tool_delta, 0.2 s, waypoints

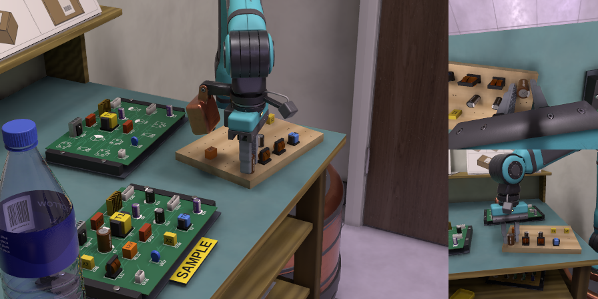R 37 700 1278, 0 100 0, -33 0 -94, 29. Camera 1582, -1 46 89, 100 2 0

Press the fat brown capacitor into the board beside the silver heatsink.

R500500501
